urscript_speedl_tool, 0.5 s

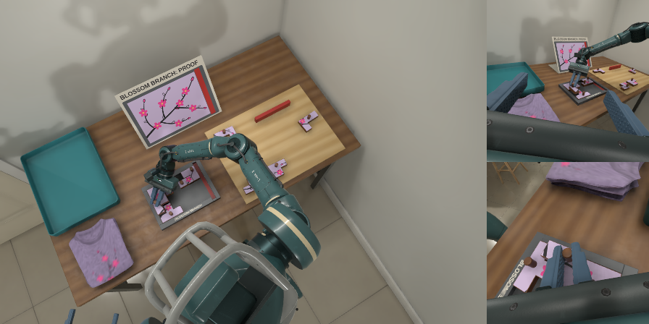R -336 1285 298, -34 62 -71, -90 -1 43, 12. L -423 1062 -81, 9 8 99, 99 11 -10, 110. Base. Camera 1349, 0 94 34, 100 0 0

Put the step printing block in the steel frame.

speedl(in_tool([-0.010, -0.001, 0.007, 0.01, 0.02, 0.01]), a=5) # right
rq_move(254) # right
speedl(in_tool([0.000, 0.000, 0.000, 0.00, 0.00, 0.00]), a=5) # left
rq_move(0) # left
set_base([0.000, 0.000, 0.000])
